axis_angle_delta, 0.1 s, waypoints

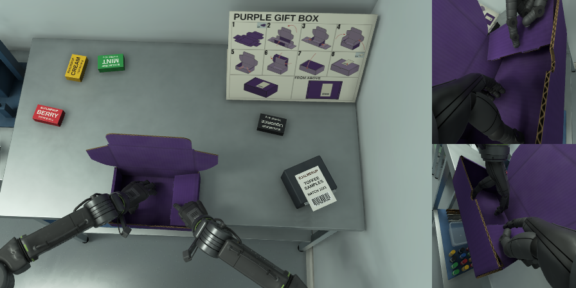R 554 -102 905, 4 3 -100, 80 60 5, 0, tips 27 65 80, 26 95 101, 4 33 53, -8 31 49, -18 31 46. L 607 42 864, 2 -1 -100, -74 67 -2, 70, tips 12 2 104, 17 -81 105, 3 -81 105, -11 -81 102, -23 -80 90. Base. Camera 325 -182 2160, 34 1 -94, 5 -100 1

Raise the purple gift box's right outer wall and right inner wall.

right position: 0.4 -0.1 1.1; rotation: -0.42 0.63 -0.65 0.4; thumb: 0.0 0.0 0.0; index: -0.1 -0.2 0.1; middle: 0.0 0.0 0.0; ring: 0.0 0.0 0.0; little: 0.0 0.0 0.0
left position: -0.1 0.0 -1.0; rotation: 0.50 0.86 0.08 1.0; thumb: -0.1 0.0 0.0; index: 0.0 0.0 0.0; middle: 0.3 -0.2 0.1; ring: 0.0 0.0 0.0; little: 0.0 -0.1 0.0
base: 0.0 0.0 0.0
